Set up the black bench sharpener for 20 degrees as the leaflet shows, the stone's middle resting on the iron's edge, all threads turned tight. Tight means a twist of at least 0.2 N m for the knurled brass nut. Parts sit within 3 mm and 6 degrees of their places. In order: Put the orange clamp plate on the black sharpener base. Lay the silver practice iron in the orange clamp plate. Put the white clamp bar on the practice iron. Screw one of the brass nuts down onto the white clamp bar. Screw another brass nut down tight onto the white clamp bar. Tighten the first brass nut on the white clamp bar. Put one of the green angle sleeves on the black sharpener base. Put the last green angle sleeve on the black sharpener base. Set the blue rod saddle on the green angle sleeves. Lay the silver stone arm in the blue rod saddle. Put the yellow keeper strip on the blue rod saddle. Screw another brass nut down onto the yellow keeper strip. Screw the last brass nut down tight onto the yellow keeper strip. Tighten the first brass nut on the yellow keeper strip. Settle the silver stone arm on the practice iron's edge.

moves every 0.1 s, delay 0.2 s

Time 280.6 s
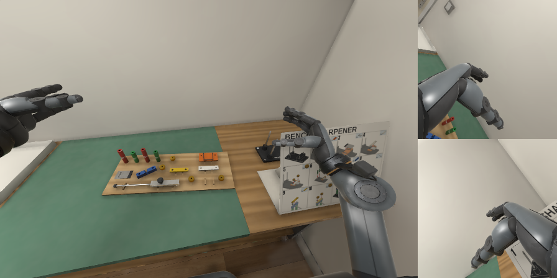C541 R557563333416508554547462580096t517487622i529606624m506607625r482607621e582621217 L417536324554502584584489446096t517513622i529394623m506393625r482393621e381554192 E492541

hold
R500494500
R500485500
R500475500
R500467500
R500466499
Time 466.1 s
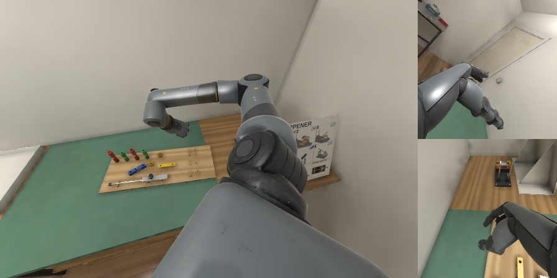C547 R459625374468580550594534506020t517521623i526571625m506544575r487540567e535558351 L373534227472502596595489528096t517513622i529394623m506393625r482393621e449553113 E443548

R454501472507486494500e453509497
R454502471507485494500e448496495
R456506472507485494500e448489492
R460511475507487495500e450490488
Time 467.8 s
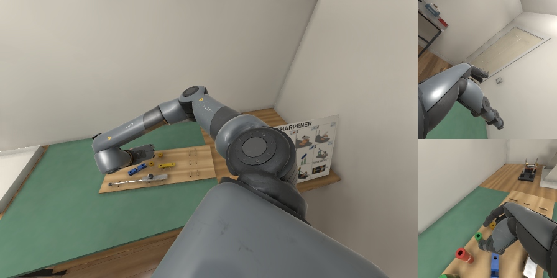C547 R421638351460577550586514548020t517521623i526571625m506544575r487540567e491564343 L373534227472502596595489528096t517513622i529394623m506393625r482393621e449553113 E443548

R493515505
R493514507
R494510506
R497506504
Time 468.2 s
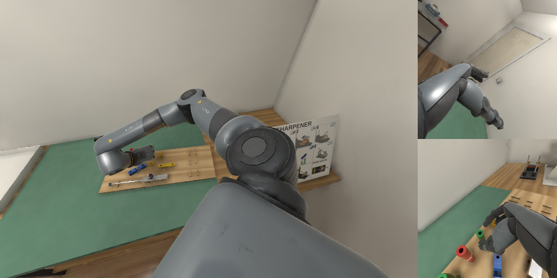C547 R419642352459576550586514549020t517521623i526571625m506544575r487540567e490566342 L373534227472502596595489528096t517513622i529394623m506393625r482393621e449553113 E443548

R499502502
R500500501
R500500500
hold
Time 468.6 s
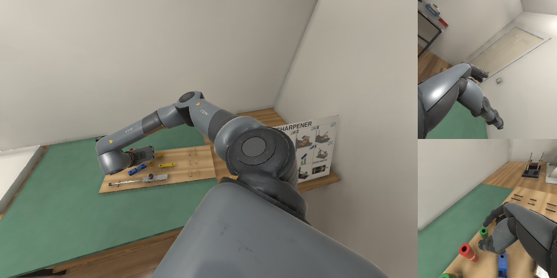C547 R418644354459576550586514549020t517521623i526571625m506544575r487540567e488567341 L373534227472502596595489528096t517513622i529394623m506393625r482393621e449553113 E443548

hold
Rt500506500i499496500
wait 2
R500500500t500504500i499496500
Rt500503500
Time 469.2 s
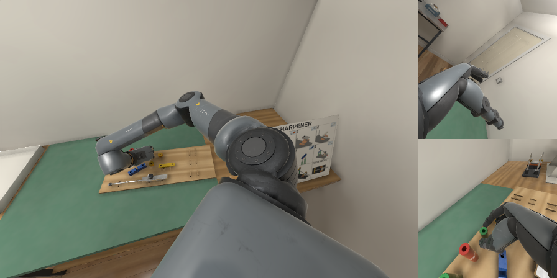C547 R418644354459576550586514549013t517526623i525567625m506544575r487540567e489568341 L373534227472502596595489528096t517513622i529394623m506393625r482393621e449553113 E443548

Rt500503500i499496500
Rt500504500i499496500
Rt500504500i499496500
Rt500499500i500499500
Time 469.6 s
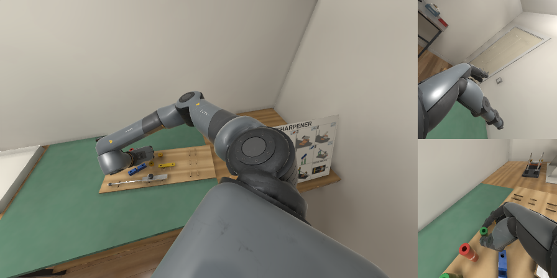C547 R418645354459576550586514549008t517529624i525563625m506544575r487540567e489568341 L373534227472502596595489528096t517513622i529394623m506393625r482393621e449553113 E443548

Rt501504499i500496499m500500499r500500499
Rt501509497i499491496m500500497r500500497
Rt502513496i499488495
Ri499489496m500500497r500500497
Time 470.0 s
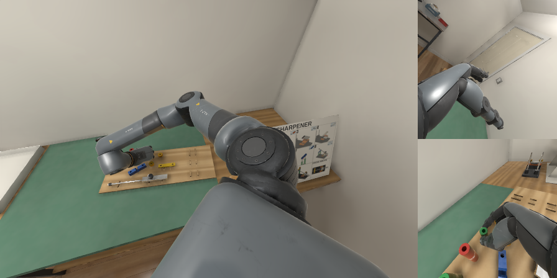C547 R418644354459576550586514549006t517531623i525562625m506544574r487540566e489568341 L373534227472502596595489528096t517513622i529394623m506393625r482393621e449553113 E443548

Rt502512497m500500497r500500497
Rm500500497r500500497
Ri499488496m500500497r500500497
Rt503511497m500500497r500500497
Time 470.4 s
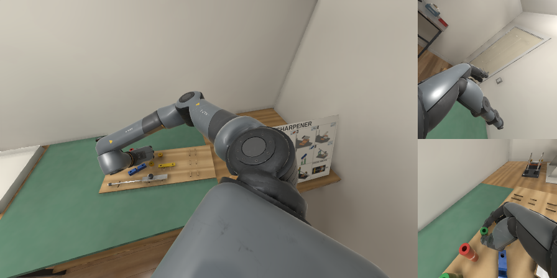C547 R418645354459576550586514549004t516532623i525561624m506544570r487540562e489568341 L373534227472502596595489528096t517513622i529394623m506393625r482393621e449553113 E443548

R500499500
R500498500m500500497r500501498
R502493501499501500500
R505485501499502501500
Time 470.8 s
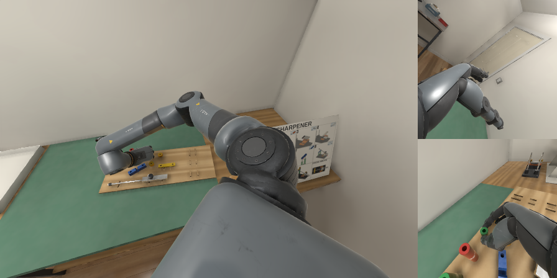C547 R418644354459576550586514549004t516532623i525561624m506544567r487540559e489567341 L373534227472502596595489528096t517513622i529394623m506393625r482393621e449553113 E443548

R512479503498504503500m500501498r500501499
R523475506496507504500
R533475508493510506500
R539477510492513508500
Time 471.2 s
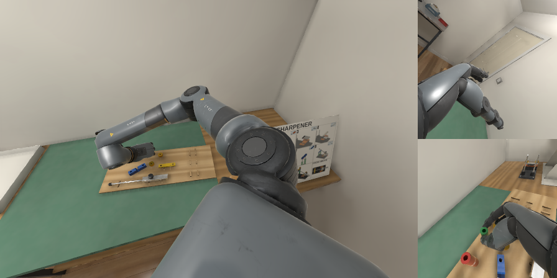C547 R422637355459576550588518545004t516532623i525561624m506544564r487542557e492564343 L373534227472502596595489528096t517513622i529394623m506393625r482393621e449553113 E443548

R542478511492514508500
R543478511491514508500
R543479510491515507500
R543481511492516507500
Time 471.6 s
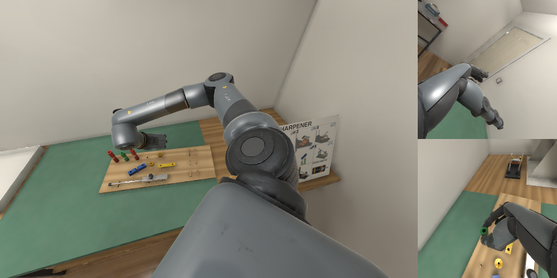C547 R439627359460578548591532525004t516532623i525561624m506545563r487542557e510557350 L373534227472502596595489528096t517513622i529394623m506393625r482393621e449553113 E443548

R543484511493516506500
R544487511493517505500
R544491511494517505500
R544494511495517504500
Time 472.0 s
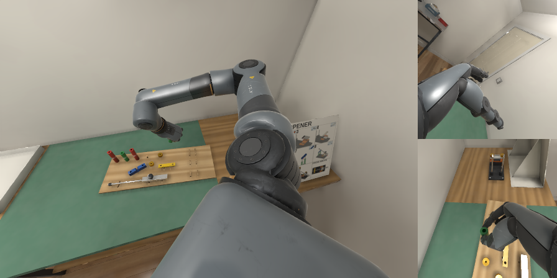C547 R458619364463579548590543498004t516532623i525561624m506545563r487542557e531548352 L373534227472502596595489528096t517513622i529394623m506393625r482393621e449553113 E443548

R544496510496518503500
R544497510497518503500
R543498511497518503500
R543498511498518503500
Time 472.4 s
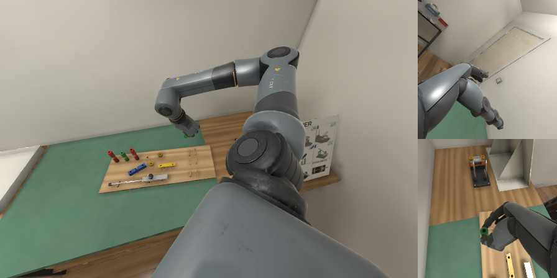C547 R478616369472581552583548471004t516532623i525561624m506545563r487542557e547539347 L373534227472502596595489528096t517513622i529394623m506393625r482393621e449553113 E443548

R543497510498518503500
R543497510498518503500
R543496511498518502500
R540495511497518500500
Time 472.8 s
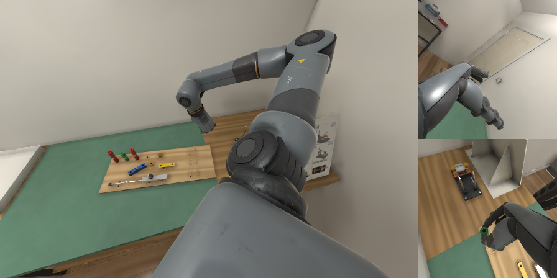C547 R498615375482581556569550449004t516532623i525561624m506545563r487542557e559530339 L373534227472502596595489528096t517513622i529394623m506393625r482393621e449553113 E443548

R536495510495518497500
R531494509494516494500
R529493509493515492500t504511497r500501499
R527493509493515491500
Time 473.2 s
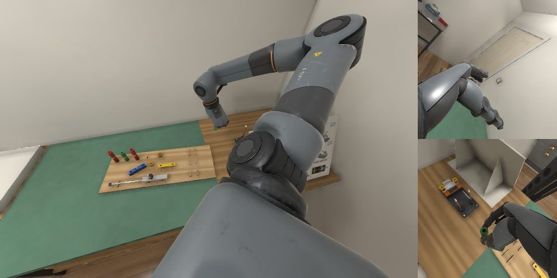C547 R515613380499584554553546429004t516532623i525561624m506545563r487542557e565523333 L373534227472502596595489528096t517513622i529394623m506393625r482393621e449553113 E443548

R526493508494515491500
R525493508495515490500
R525493508495515490500
R525493509496515489500
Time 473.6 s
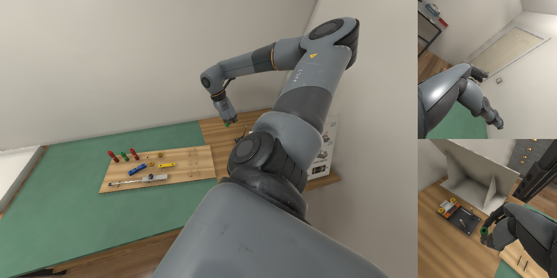C547 R528610383522588543540532414004t517532623i525561624m506545563r486543556e564525334 L373534227472502596595489528096t517513622i529394623m506393625r482393621e449553113 E443548

R526494509498514489500
R525495508498514489500
R523497507499513489500
R520500506500511490500
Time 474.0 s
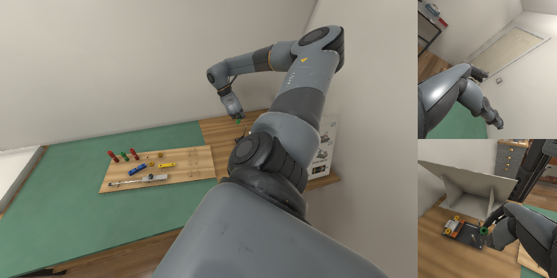C547 R540607386544584531524522405004t517532623i525561624m506545563r486543556e562528337 L373534227472502596595489528096t517513622i529394623m506393625r482393621e449553113 E443548

R515503504500507493500
R508507502500504496500
R504508501500502498500
R502506501500501499500
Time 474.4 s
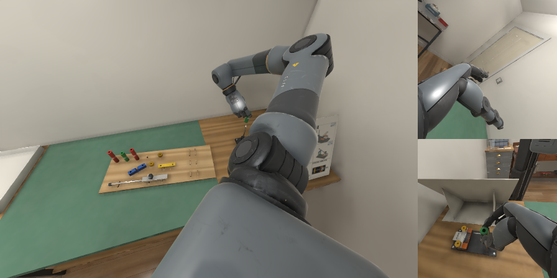C547 R549608388558578522512519403004t517532623i525561624m506545563r486543556e560532339 L373534227472502596595489528096t517513622i529394623m506393625r482393621e449553113 E443548

hold
R500501500
hold
hold
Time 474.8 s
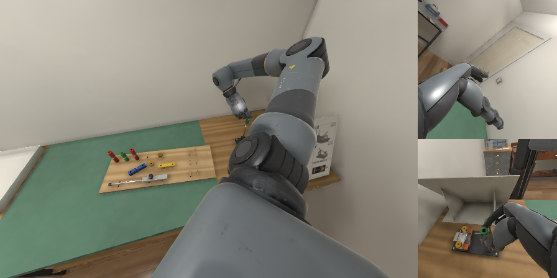C547 R549610389560577521511518402004t517532623i525561624m506545563r486543556e559534341 L373534227472502596595489528096t517513622i529394623m506393625r482393621e449553113 E443548

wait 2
R500501500
R500502500499500499500
R499503501
R499504501499501499500
R499505500498501499500
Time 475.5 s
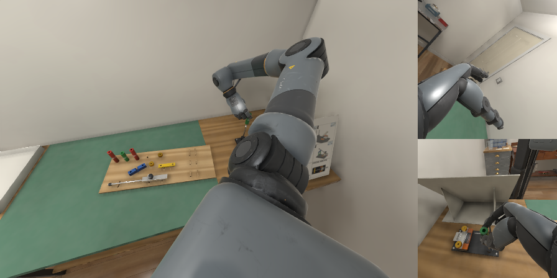C547 R549611389560577521511518402004t517532623i525561624m506545563r486543556e559534341 L373534227472502596595489528096t517513622i529394623m506393625r482393621e449553113 E443548

R499505500
R500504500
R500505500
R500505500
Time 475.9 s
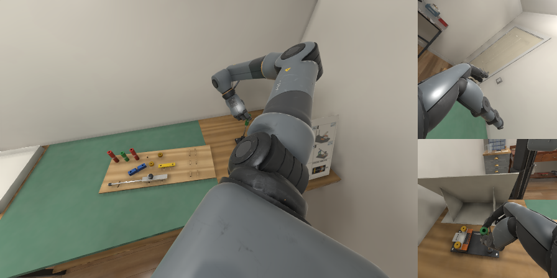C547 R549613389561577519510516402004t517532623i525561624m506545563r486543556e558537342 L373534227472502596595489528096t517513622i529394623m506393625r482393621e449553113 E443548

R500505500
R500504500
R500504500
R500505499
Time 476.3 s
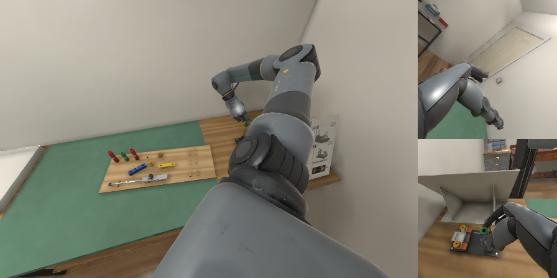C547 R549615389561577519510516402004t517532623i525561624m506545563r486543556e557538343 L373534227472502596595489528096t517513622i529394623m506393625r482393621e449553113 E443548

R500505499
R500505500
R500505500
R500503500
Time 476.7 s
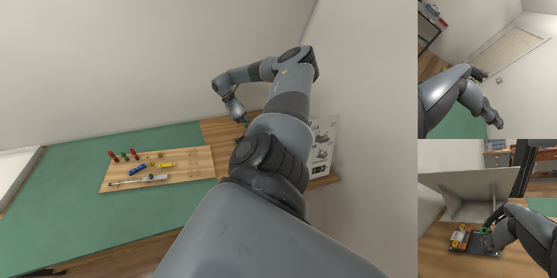C547 R549617389561577519510516402004t517532623i525561624m506545563r486543556e557538343 L373534227472502596595489528096t517513622i529394623m506393625r482393621e449553113 E443548

R500501500
hold
hold
R500507500
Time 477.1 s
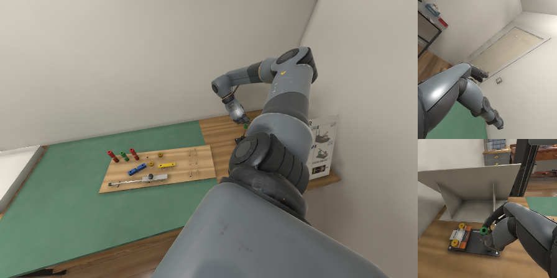C547 R549619389561577519510516402004t517532623i525561624m506545563r486543556e556539343 L373534227472502596595489528096t517513622i529394623m506393625r482393621e449553113 E443548

R500516500
R500523500
R500527500499499499500
R500528499
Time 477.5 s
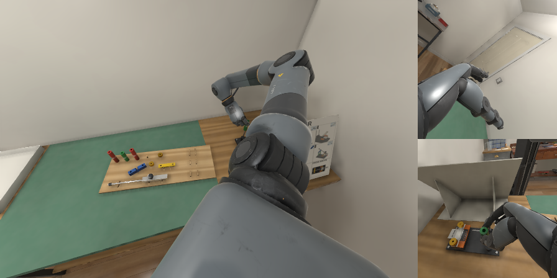C547 R549623389561577519510516402004t517532623i525561624m506545563r486543556e556541344 L373534227472502596595489528096t517513622i529394623m506393625r482393621e449553113 E443548

R499527499e492512504
R500521500
R500514500
R500507499
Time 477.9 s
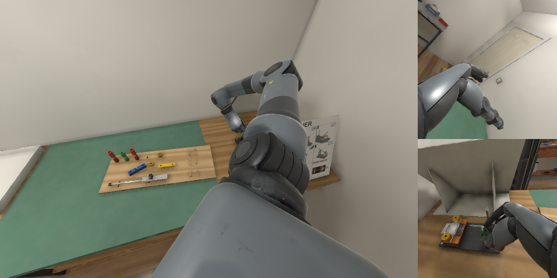C547 R549635389562576519511515402004t517532623i525561624m506545563r486543556e552548346 L373534227472502596595489528096t517513622i529394623m506393625r482393621e449552113 E443548

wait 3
Rt502509497i499491497
Rt501503499i500497499
Rt500499500i500501500
Rt500499500
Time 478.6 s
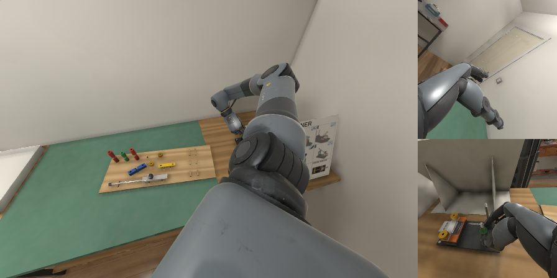C547 R549638389562576519511515402005t517532623i525561624m506545563r486543556e551550347 L373534227472502596595489528096t517513622i529394623m506393625r482393621e449552113 E443548

Rt500498500i500502500
Rt500498500i500502500
Rt500494500i500506500m500500502r500499502
Rt500493500i501507500m500499505r500499505
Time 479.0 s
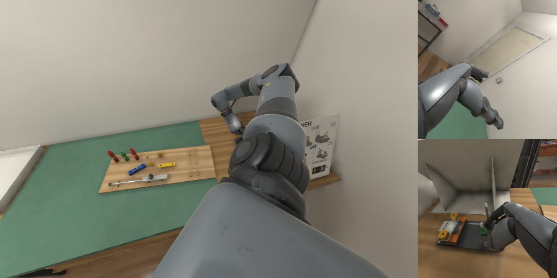C547 R549638389562576519511515402008t517530623i525563625m506545563r486543556e551550347 L373534227472502596595489528096t517513622i529394623m506393625r482393621e449553113 E443548

Rm500498507r500499505
Rm500499507r500499505
Rt500498500i500502500m500500506r500499505
Rr500499505
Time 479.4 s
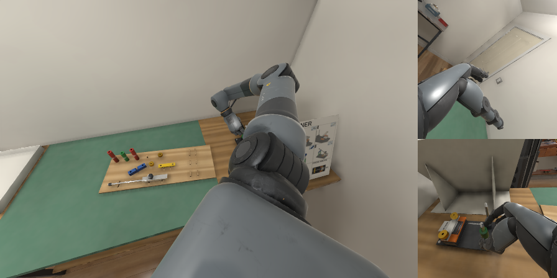C547 R549638389562577519511515402017t517523623i526569625m506544568r487542560e551550347 L373534227472502596595489528096t517513622i529394623m506393625r482393621e449553113 E443548

hold
R500499500m500500501
R500498500m500500501
R500497500
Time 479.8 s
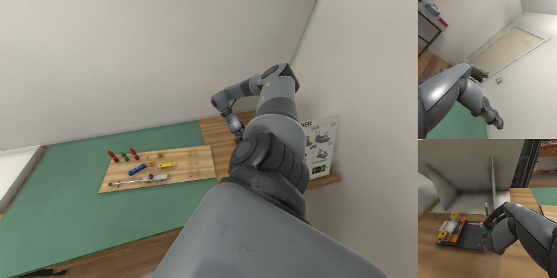C547 R549638389562577519511515402020t517522623i526571625m506544574r487540566e551550347 L373534227472502596595489528096t517513622i529394623m506393625r482393621e449552113 E443548

R500496500
R498489499501501502500
R494483497503502503500
R489483494505503506500
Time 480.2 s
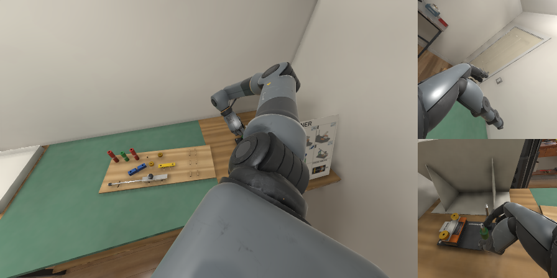C547 R549637389562576519511515402020t517521623i526571625m506544575r487540566e551549347 L373534227472502596595489528096t517513622i529394623m506393625r482393621e449552113 E443548

R485487491507504509500
R481491490509506511500
R478493489509507513500
R478494489509507514500
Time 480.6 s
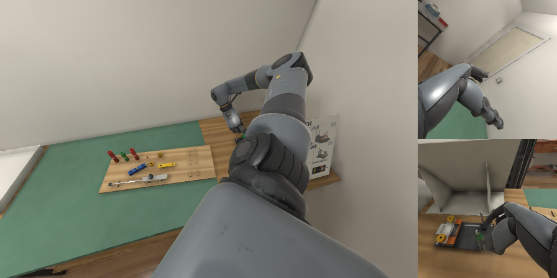C547 R544630387555580522505523403020t517521623i526571625m506544575r487540566e556541344 L373534227472502596595489528096t517513622i529394623m506393625r482393621e449553113 E443548

R478495488509507514500
R478496488509508515500
R478496488508508515500
R478495488508508515500
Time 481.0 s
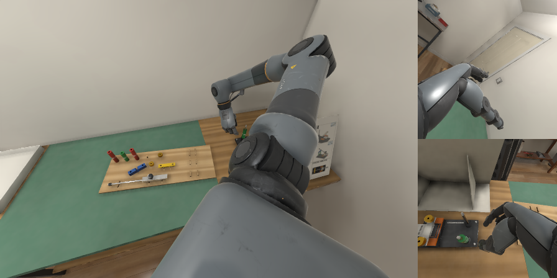C547 R534628382541587529489536407020t517521623i526571625m506544575r487540566e561531339 L373534227472502596595489528096t517513622i529394623m506393625r482393621e449552113 E443548

R478495489507507515500
R477496489507507515500
R477496489507508516500
R477496489506508516500
